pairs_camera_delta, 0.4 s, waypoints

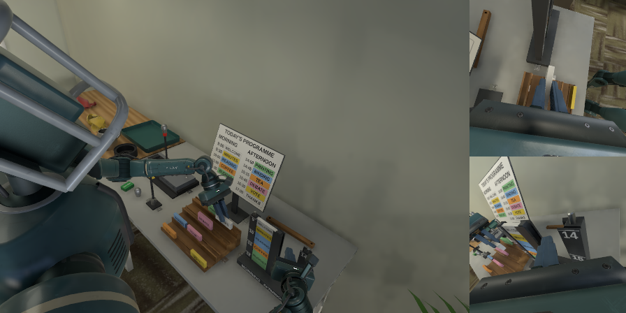R 169 300 854, 9 -27 96, 95 32 0, 0. L -39 224 1005, 34 93 14, -69 35 -63, 11. Base. Camera 897, 6 -84 -54

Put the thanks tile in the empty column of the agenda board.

R: position x=+0 y=+0 z=+0 grip=+1 | L: position x=+82 y=-48 z=-105 grip=-11 | base forward=+0 left=+0 turn_left=+0.0
